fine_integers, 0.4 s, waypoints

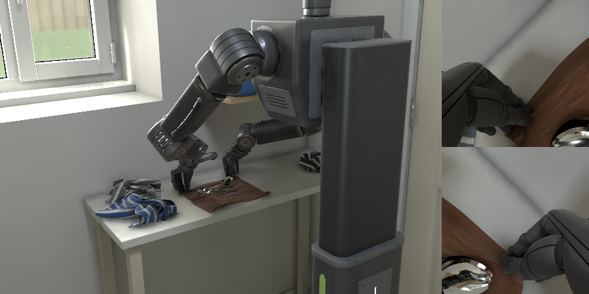R 594 -95 813, 0 0 -100, 100 0 0, 0, tips 12 35 105, 18 41 105, 3 43 105, -10 38 103, -23 40 92. L 580 95 813, 0 0 -100, -100 0 0, 0, tips 13 -35 106, 19 -43 106, 4 -41 106, -10 -38 103, -24 -40 92. Base. Camera -798 792 1420, 82 -50 -29, -53 -85 -3
59380,-9503,81261,-22179,-22247,-21,0,1205,3508,10495,1812,4092,10514,346,4273,10537,-1047,3795,10262,-2297,4004,9192,58024,9460,81301,22184,-22191,20,0,1291,-3492,10566,1888,-4325,10588,358,-4116,10576,-1029,-3834,10259,-2356,-4020,9189,0,0,0

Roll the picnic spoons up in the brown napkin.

59338,-9651,81474,-22292,-22360,-190,0,1776,7373,8098,1498,1978,9306,455,3223,9934,-1046,3787,10262,-2357,4031,9182,58358,9631,81405,22334,-22343,225,23,1849,-7684,8115,1457,-1989,9370,438,-2862,9880,-1029,-3827,10259,-2345,-4016,9189,2,-5,-1
